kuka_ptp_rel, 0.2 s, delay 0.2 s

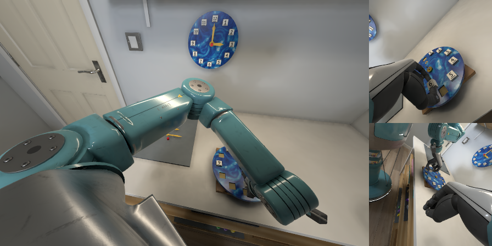R joints 87 58 -71 91 115 -79 -60, 502 -261 142, -1 0 -100, 0 100 0, 0, tips 11 43 121, 22 48 125, 3 51 126. L joints 99 11 -104 116 59 -107 140, 433 48 64, 0 0 -100, -82 -57 0, 8, tips 18 -30 107, 18 -62 108, 6 -44 63. Torso joints 240. Base. Head 47 41. Camera 154 61 502, 52 55 -66, 73 -68 0

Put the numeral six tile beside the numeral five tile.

R: PTP_REL {A1 -0.02, A2 0.09, A3 0.01, A4 0.14, A5 0.00, A6 0.04, A7 0.03}
L: PTP_REL {A1 0.00, A2 -0.14, A3 -0.08, A4 -0.16, A5 -0.01, A6 0.08, A7 0.03}
L: GRIP(0.0)
